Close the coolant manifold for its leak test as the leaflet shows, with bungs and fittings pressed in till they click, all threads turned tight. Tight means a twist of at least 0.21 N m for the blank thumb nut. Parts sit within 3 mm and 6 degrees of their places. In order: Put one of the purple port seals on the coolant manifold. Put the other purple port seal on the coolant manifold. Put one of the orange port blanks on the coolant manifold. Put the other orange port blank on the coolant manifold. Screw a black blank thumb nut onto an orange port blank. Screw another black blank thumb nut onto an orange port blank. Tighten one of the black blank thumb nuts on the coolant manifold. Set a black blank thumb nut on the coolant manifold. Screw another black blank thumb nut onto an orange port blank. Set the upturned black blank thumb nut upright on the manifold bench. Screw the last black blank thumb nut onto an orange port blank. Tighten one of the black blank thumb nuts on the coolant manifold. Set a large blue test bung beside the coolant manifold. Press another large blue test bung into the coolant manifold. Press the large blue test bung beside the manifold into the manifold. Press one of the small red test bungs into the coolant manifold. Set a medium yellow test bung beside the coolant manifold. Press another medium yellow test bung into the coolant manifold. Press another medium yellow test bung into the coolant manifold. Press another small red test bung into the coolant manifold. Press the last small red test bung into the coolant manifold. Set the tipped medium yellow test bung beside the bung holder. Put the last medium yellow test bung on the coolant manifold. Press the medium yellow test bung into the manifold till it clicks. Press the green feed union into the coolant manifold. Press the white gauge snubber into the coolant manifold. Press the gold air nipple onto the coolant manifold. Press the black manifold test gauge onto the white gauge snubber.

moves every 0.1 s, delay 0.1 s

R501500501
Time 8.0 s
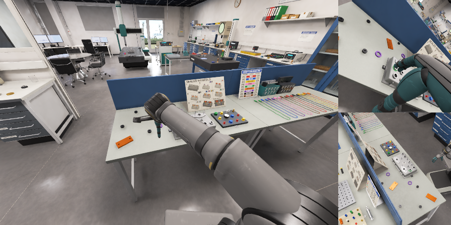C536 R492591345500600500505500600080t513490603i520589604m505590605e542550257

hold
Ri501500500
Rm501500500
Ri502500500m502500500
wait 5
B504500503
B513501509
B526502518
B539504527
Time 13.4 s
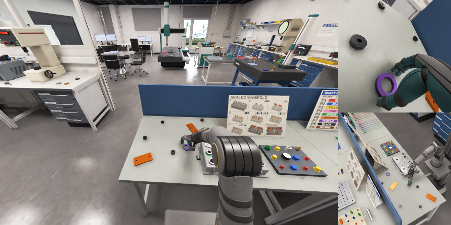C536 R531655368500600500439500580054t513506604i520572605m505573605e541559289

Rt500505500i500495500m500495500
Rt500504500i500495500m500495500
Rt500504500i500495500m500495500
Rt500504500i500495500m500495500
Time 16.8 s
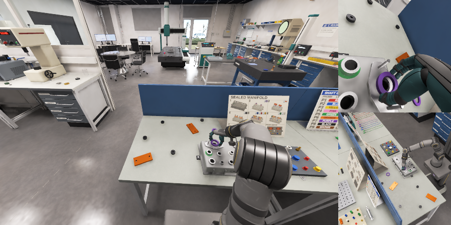C536 R572636362499600499439500579041t513511605i520565606m506565605e551557284

R500507500e498503506
R500506500m499499500
hold
hold
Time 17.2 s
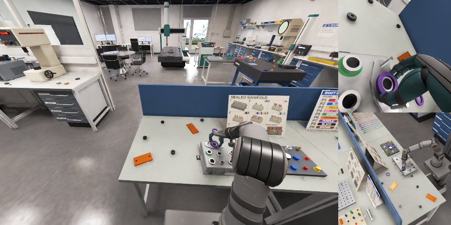C536 R572638362498600499439500579041t513511605i520565606m505565606e551557285

hold
Rt500501500
Ri500499500
Rt500499500i500501500m500501500
R501499500t500498500i500502500m500502500
R501491500t500498500i500503500m500503500
R503480500500501500500t500497500i500503500m500503500
R511464500500506500500t500494500i500507500m500507500
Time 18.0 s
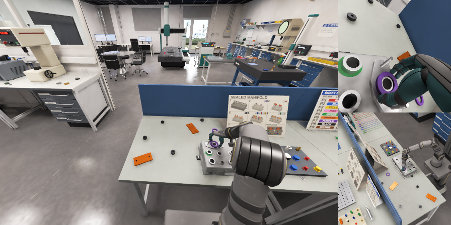C536 R572637361498600499439500579045t513509605i520568606m505567605e551557285

R521455503500513499500t500489500i500511500m500511500
R530467519500525499500i500511500m500511500
R533488539500535499500i500507499
R531510560500542499500
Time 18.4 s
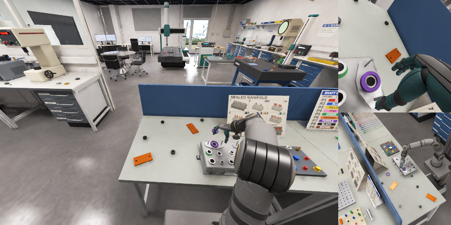C536 R579625364498600499453500588067t513499605i520579606m505579605e550556282

R527523573501545499500
R523529579501546499500
R520533580501545498500
R517538575501541498500
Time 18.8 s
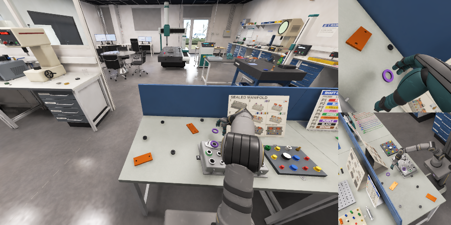C536 R588633389498600498507502600070t513498605i520581605m505580605e549567300

R514542565502535498500
R509542546502524498500
R504537526
R501525511
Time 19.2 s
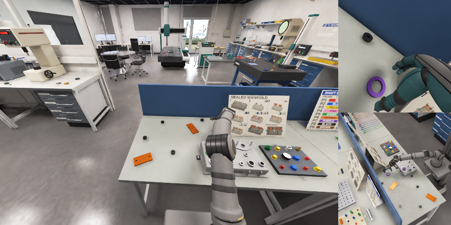C536 R592644405499600499536501593070t513498605i520581605m505580605e547582312

R501514504501502500500
R500505501501501500500
hold
hold
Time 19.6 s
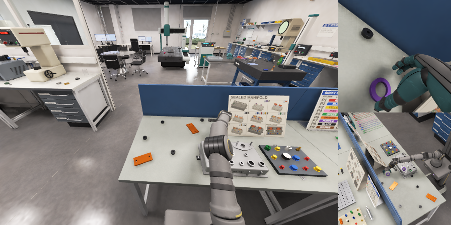C536 R592649407500600500539500592070t513498605i520581605m505580605e547587315

hold
R501507498t500503499i500494500m500495500e496503502
R500513497e496503502
R500518496t500503500i500494500m500495500
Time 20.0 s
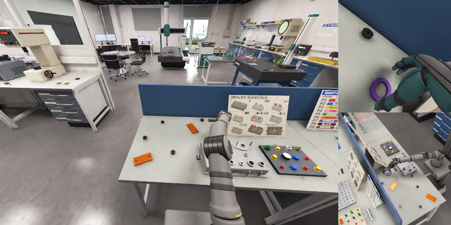C536 R592651407500600500539500592063t513500604i520576605m505577605e547588315

R500516498t500505500i500494500m500495500
R500512498t500506500i500494500m500495500
R500507499i500494500m500495500
R500503500t500505500i500494500m500495500
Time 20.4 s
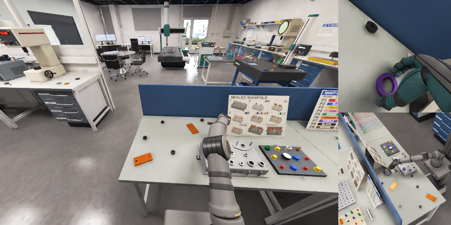C536 R592655406500600500539500592053t513505604i520570605m505572605e546588315

Rt500505500i500495500m500495500
Rt500505500i500495500m500495500
Rt500505500i500495500m500495500
Rt500499500i499500500m500495500
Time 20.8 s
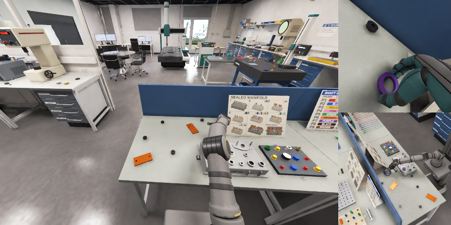C536 R592655406500600500539500592043t513509604i520565605m505567605e546589315

Rt500499500m501495500
Rt500504500i500498500m500499500
Rt501513499i500494499m500496499
R500496499t501521497i499491499m500493498
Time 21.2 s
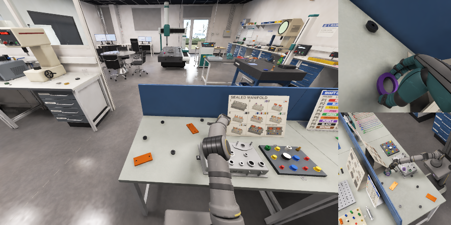C536 R592655406500600500539500592042t513510605i520564605m505564605e546589315

R501488498i499491499
R505476491t501513498i499493499m500494498
R511464478t501509499i499495499m500496499
R518457462t501506499i499496499m500497499
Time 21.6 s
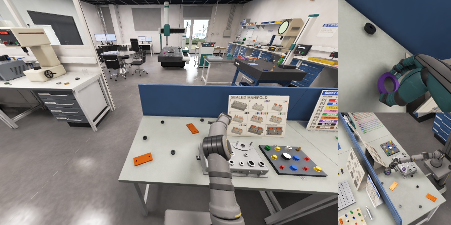C536 R593651405500600500539500592040t512511604i520564605m505564605e546587314

R524455448t501505500i500497500m500498500
R528456439t500504500i500498500m500499500
R531457435t500503500
R531458433t500502500i499499500m500499500
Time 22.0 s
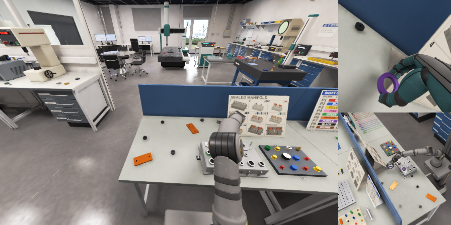C536 R600637389500600501539499592042t513510604i520564605m505565605e546572305

R532459432e504465456
R530471435
R527493442t501505500i500497500
R521513456t501506499m500498499
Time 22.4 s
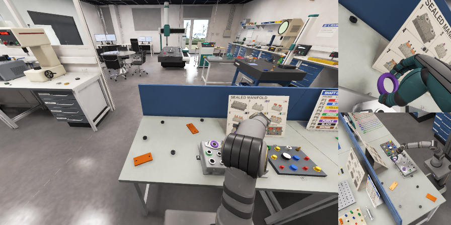C536 R610626368500600501539499592042t513510604i520565606m505565606e548560291

R513525473
R507523487t500506500i500496499m500497499
R502515496t500504500
Ri499497499m500498500
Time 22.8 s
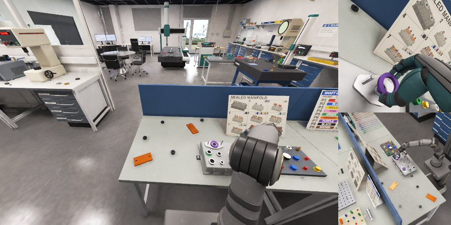C536 R614632359500600500539500592041t513510604i520564605m505564605e551558286

R500502500t500504500
hold
Rt500505500i500497500
R500501500t500508500m500497500
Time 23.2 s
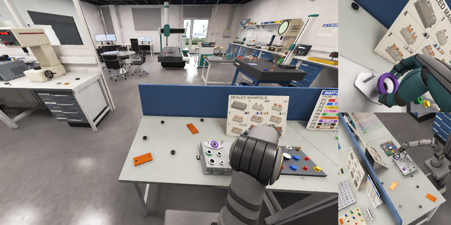C536 R614633359500600500539500592042t513510604i520564605m505564605e551558287

R500505501i500496500
R500509501500500499500t501506499m500497499
R500511501t501505499i499497499
R501511500t501504500i499497500m500498500
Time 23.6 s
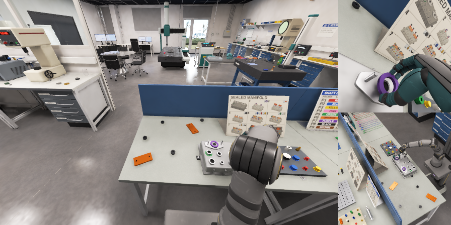C536 R614635359500600500539500592041t513510604i520564605m505564605e551558287

R501509500t500503500i500498500m500499500
R501507500
R500505501
Rt500503500
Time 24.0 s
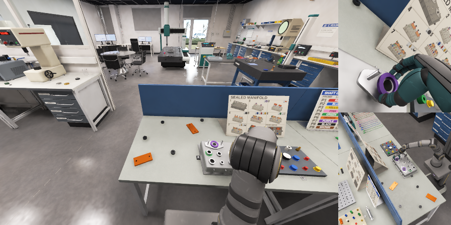C536 R614638359501600500539499592042t513510605i520564606m505564606e552559288

R500502500i499498500
hold
Rt500503500
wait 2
Rt500502500i500499500m500499500
Rt500501500i501500500m500499500
Rt500499500i500501500m500501500
R500499500t500498500i500502500m500502500
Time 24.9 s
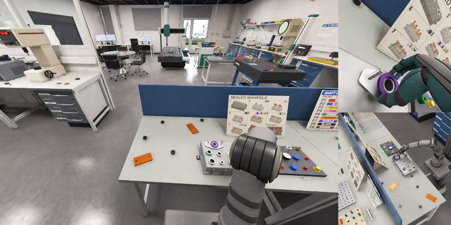C536 R614638359501600500539499592043t513509605i521564606m505565606e552559288

R498492501t500497500i499503500m500503500
R493484501500499500500t500497500i500504500m500504500
R474480501500496500500t500492500i500511500m500510500
R452480501500493500500t500488500i500515500m500514500
R433481500499490500500i500513500m500513500
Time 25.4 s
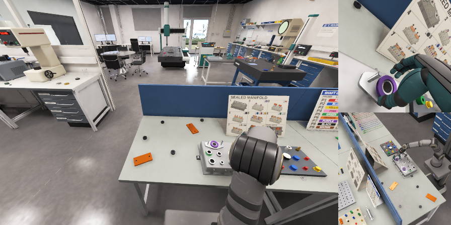C536 R612635359501600500538499593053t513504605i520570606m505570606e550557286

R422483500499488501500t500495499i500507499
R417487499499488501500t500499500
R414492497500487501500
R414498496500487500500
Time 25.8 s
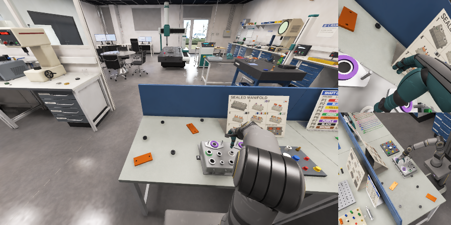C536 R589629359501600500527500596075t513495604i520583605m505583606e545552273

R414503495500487500500t500501500
R414507494500487501500
R414509493500487501500
R414511492500487501500
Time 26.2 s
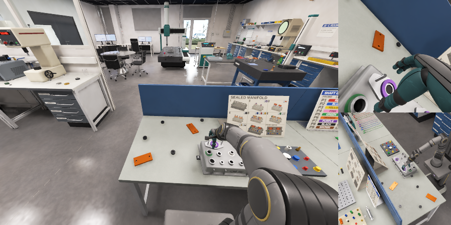C536 R561629358501600500513500599074t513496605i520583605m505583606e546550262

R414513491499487500500
R415514491500487501500
R415515491500487501500
R415516491500488501500
